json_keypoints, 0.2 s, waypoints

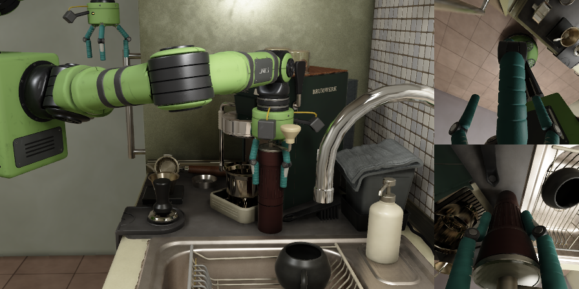R 265 -547 118, 0 0 -100, -39 -92 0, 52. L 412 -18 334, 0 0 -100, 0 -100 0, 102. Camera -604 -845 439, 87 42 -26, 44 -90 0
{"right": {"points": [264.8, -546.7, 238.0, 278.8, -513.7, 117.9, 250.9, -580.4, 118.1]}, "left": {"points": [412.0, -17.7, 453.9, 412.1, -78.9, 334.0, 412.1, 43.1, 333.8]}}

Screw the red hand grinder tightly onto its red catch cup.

{"right": {"points": [264.7, -549.5, 230.0, 283.3, -527.9, 109.9, 243.5, -570.0, 110.1]}, "left": {"points": [412.8, -20.3, 453.7, 412.8, -81.3, 333.7, 412.7, 40.7, 333.7]}}
